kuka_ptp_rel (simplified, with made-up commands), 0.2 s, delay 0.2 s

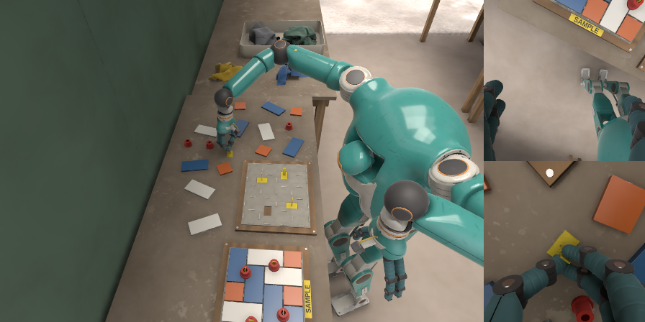R joints 78 81 -79 91 100 -70 -2, 483 -392 43, 3 8 -100, 89 45 7, 0, tips 0 -5 145, 12 6 146, -12 3 146. L joints 83 101 -43 121 -62 105 -43, 322 346 285, 0 0 -100, 0 -100 0, 126, tips 0 75 145, 12 -74 147, -12 -74 147. Torso joints 475. Base. Camera 677 599 995, -17 -67 -72, -95 29 -5

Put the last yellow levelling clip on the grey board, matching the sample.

R: PTP_REL {A1 1.56, A2 -0.11, A3 0.66, A4 1.90, A5 -0.05, A6 -2.02, A7 2.85}
